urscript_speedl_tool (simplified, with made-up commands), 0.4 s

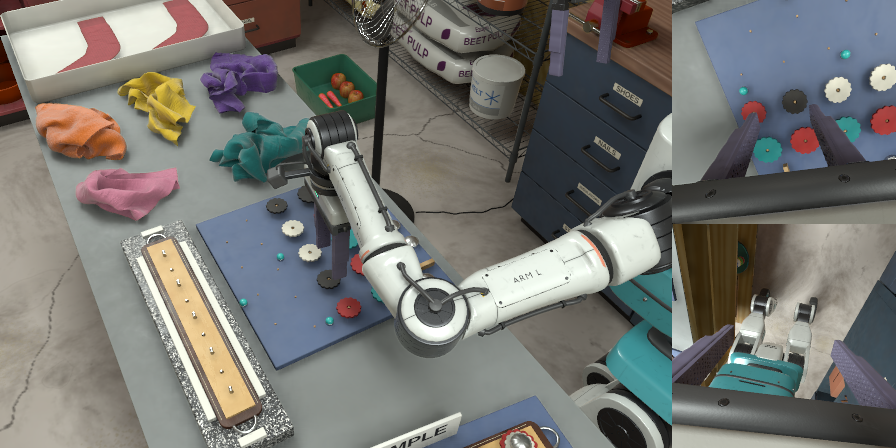R 471 643 1083, 6 95 -31, 83 12 54, 128. L -5 816 740, 0 100 -1, -36 0 93, 66. Base. Camera 923, 0 71 71, 100 0 0

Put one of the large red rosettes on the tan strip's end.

right: speedl(in_tool([0.000, 0.000, 0.000, 0.00, 0.00, 0.00]), a=5)
right: rq_move(0)
left: speedl(in_tool([-0.088, 0.033, 0.017, -0.02, 0.01, 0.72]), a=5)
left: rq_move(124)
set_base([0.000, 0.000, 0.000])
